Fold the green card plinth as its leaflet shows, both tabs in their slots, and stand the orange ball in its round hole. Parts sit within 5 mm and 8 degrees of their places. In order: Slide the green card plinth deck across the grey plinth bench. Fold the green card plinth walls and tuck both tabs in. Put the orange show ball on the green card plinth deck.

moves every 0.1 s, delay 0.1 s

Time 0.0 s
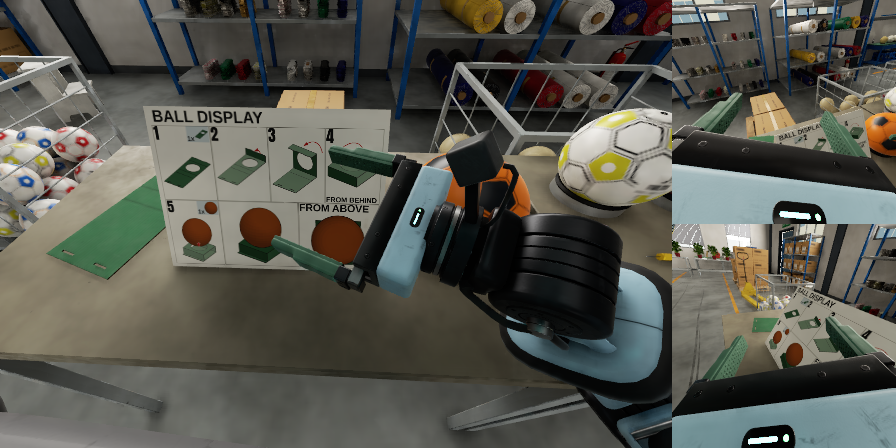C547 R492544305413507550545469584110e593594265 L415488319535508593588531464110e353541238

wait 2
B499502499
B498503498
B497505496
B496507495
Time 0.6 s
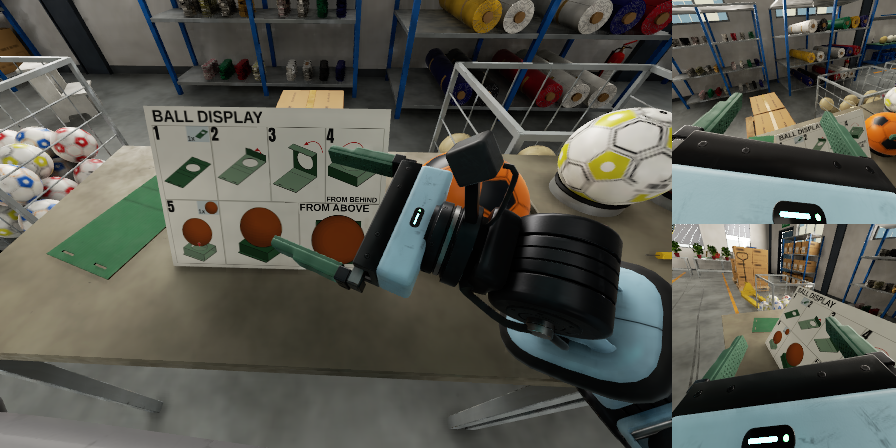C547 R492544305413507550545469584110e593594265 L415488319535508593588531464110e353541238

B495508494
B494510493
B493511492
B492513490
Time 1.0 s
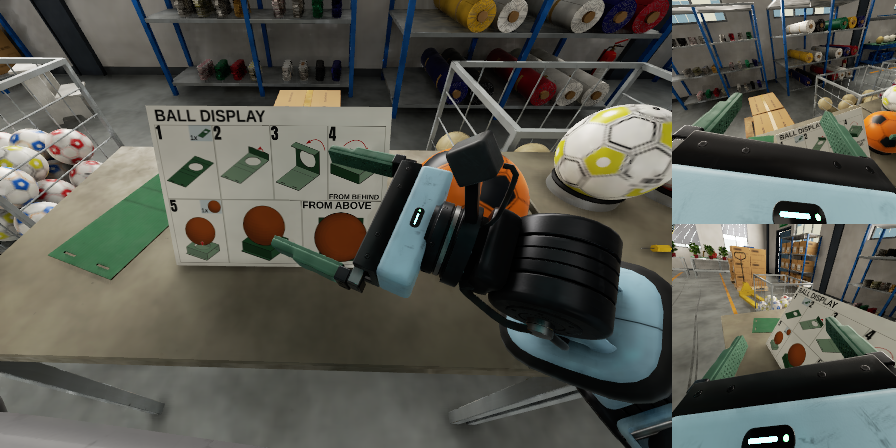C547 R492544305413507549545469584110e593594266 L415488319535508593588531464110e353541238

B491515489
B490516488
B490517488
B489519487
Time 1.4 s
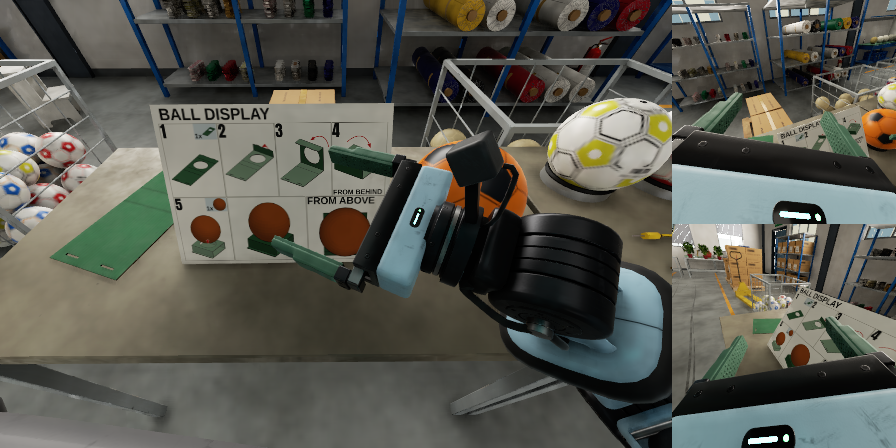C547 R492544305413507550545469584110e593594266 L415488319535508593588531464110e354541238

B488521485
B487522484
B486523483
B485525482
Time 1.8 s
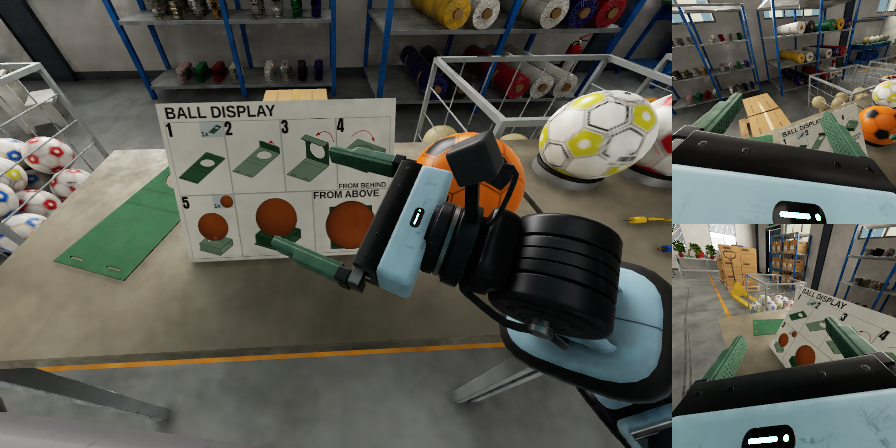C547 R492544305413507549545469584110e594594266 L415488319535508593588531464110e354541238

B484526481
B484527480
B483529480
B482530479
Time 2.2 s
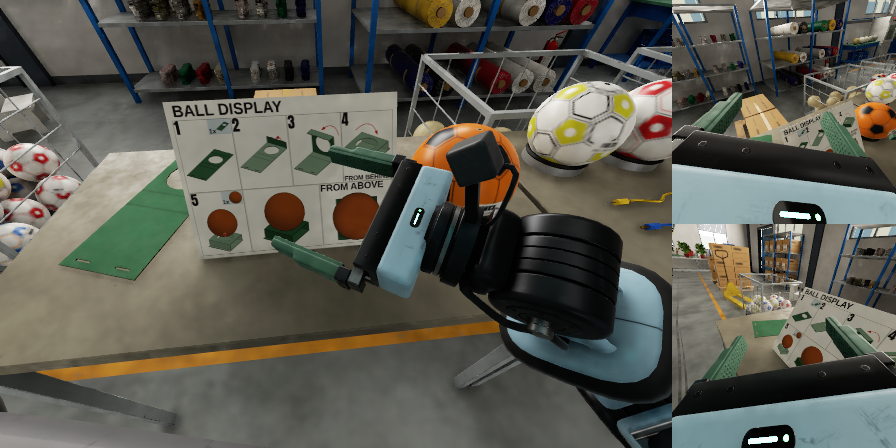C547 R492544305413507549545469584110e592594265 L415488319535508593588531464110e352541238

B482531478
B481532477
B481533476
B480534475
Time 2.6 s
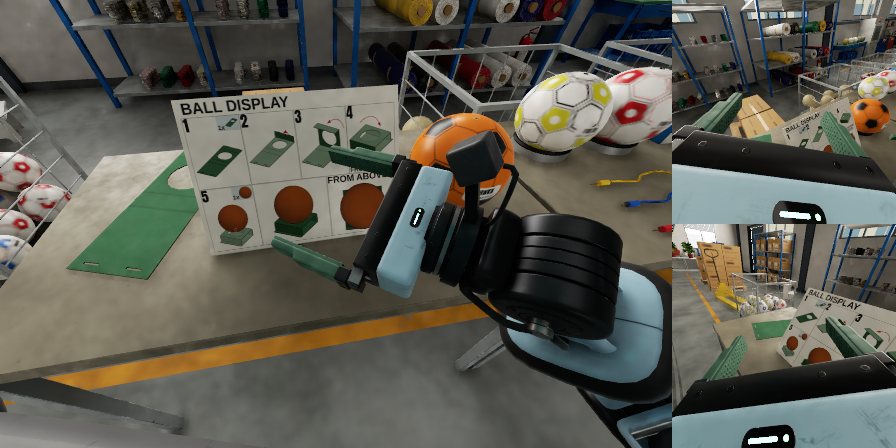C547 R492544305413507550545469584110e594594267 L415488319535508593588531464110e354541238

B480535475
B479536474
B478537473
B478537473
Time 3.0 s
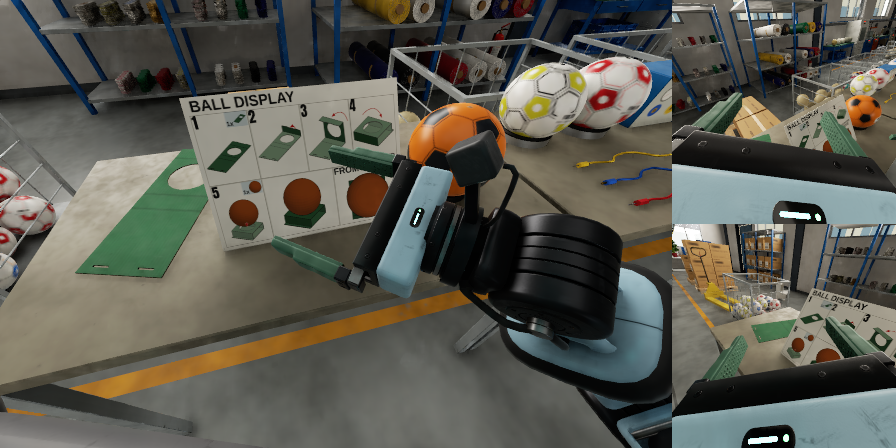C547 R492544305413507549545469584110e594594267 L415488319535508593588531464110e354541238

B478538473
B477539472
B477540472
B477540471
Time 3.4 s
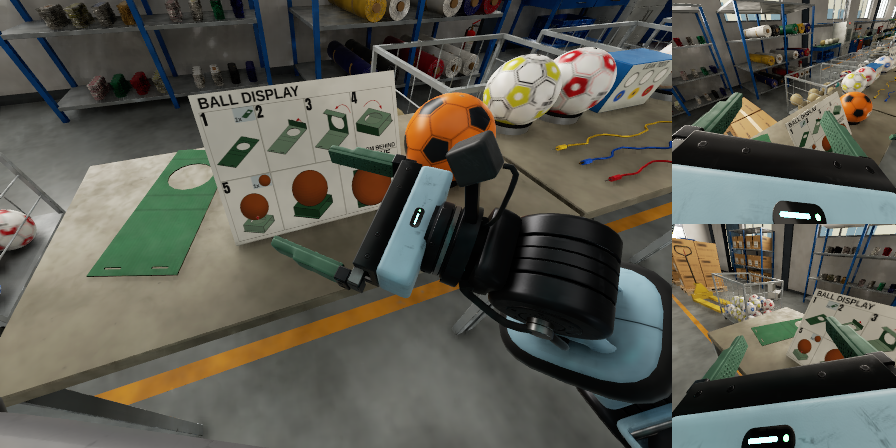C547 R492544305413507549545469584110e593594265 L415488319535508593588531464110e353541238

B476541470
B476541470
B476541471
B476542470
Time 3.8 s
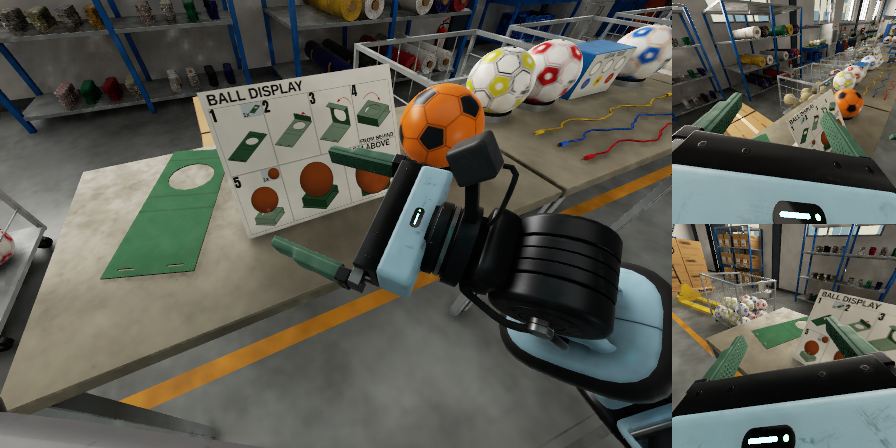C547 R492544305413507549545469584110e593594265 L415488319535508593588531464110e353541239

B476542470
B476542470
B475542470
B475542470
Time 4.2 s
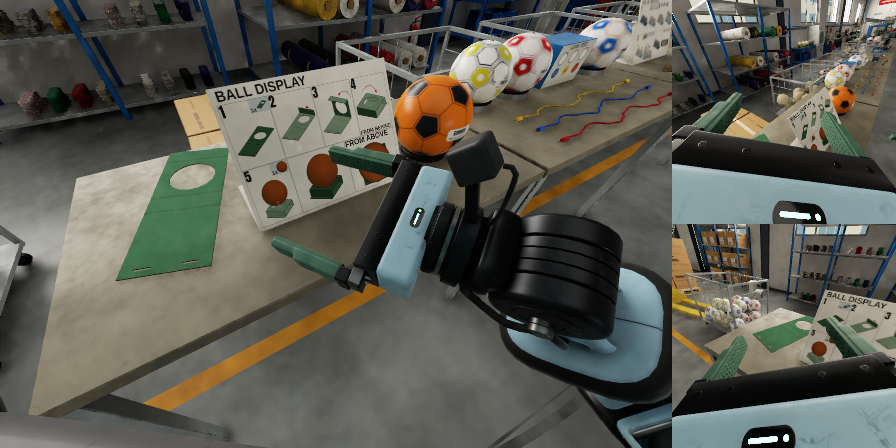C547 R492544305413507550545469584110e593594265 L415488319535508593588531464110e353541238

B475542469
B476542469
B476542470
B476542471
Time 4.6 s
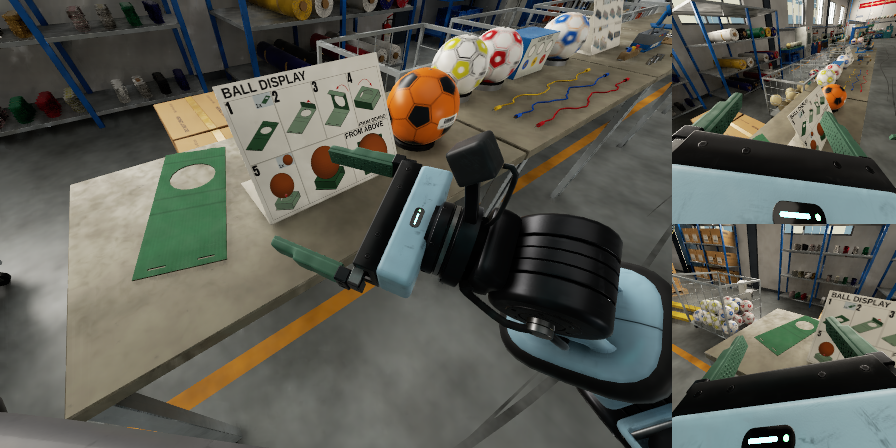C547 R492544305413507549545469584110e594594268 L415488319535508593588531464110e355541238

B476542471
B476541470
B476540470
B477540471
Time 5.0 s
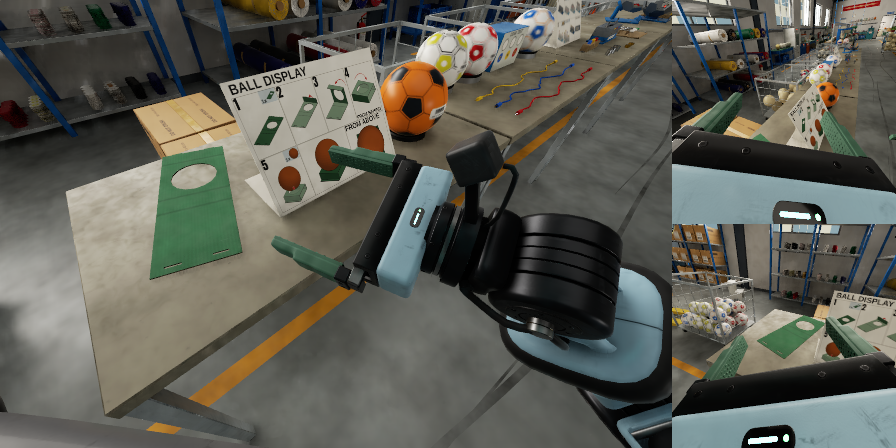C547 R492544305413507550545469584110e593594265 L415488319535508593588531464110e353541239

B477540472
B477539472
B478538473
B478538473
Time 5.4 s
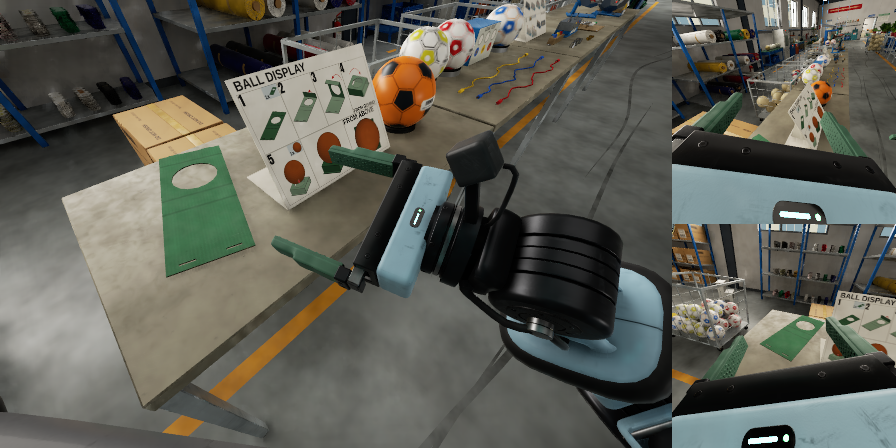C547 R492544305413507550545469584110e593594265 L415488319535508593588531464110e353541239

B478537473
B479536474
B480535475
B480534476
